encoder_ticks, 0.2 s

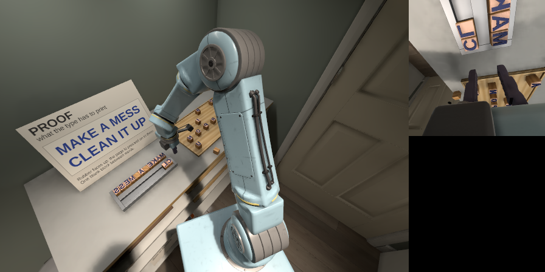R joints -1 29 28 121 -38 42 -83, 450 154 75, 2 -4 -100, 86 51 -1, 34. Torso joints 460. Head -18 49. Camera 14 161 645, 63 -21 -75, -31 -95 0
2037,2374,2363,3429,1616,2525,1100,34,460,1840,2603

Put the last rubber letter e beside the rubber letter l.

2082,2398,2333,3372,1577,2557,1026,34,460,1840,2603
